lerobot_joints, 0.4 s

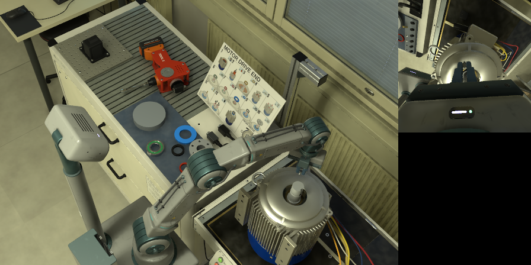R joints 24 23 6 71 -2 87 -46, 564 -178 394, 0 0 -100, 47 -88 -1, 9. Torso joints 597. Base. Camera -273 -620 1798, 38 45 -81, 78 -63 2
{"j1.pos": 23.6, "j2.pos": 23.2, "j3.pos": 6.3, "j4.pos": 70.6, "j5.pos": -2.3, "j6.pos": 86.6, "j7.pos": -45.6, "grip.pos": 8, "t1.pos": 596.7, "forward.pos": 0.0, "left.pos": 0.0, "turn_left.pos": 0.0}

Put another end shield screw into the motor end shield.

{"j1.pos": 31.7, "j2.pos": 30.6, "j3.pos": 4.0, "j4.pos": 58.2, "j5.pos": -2.0, "j6.pos": 91.4, "j7.pos": -56.1, "grip.pos": 0, "t1.pos": 596.7, "forward.pos": 0.0, "left.pos": 0.0, "turn_left.pos": 0.0}
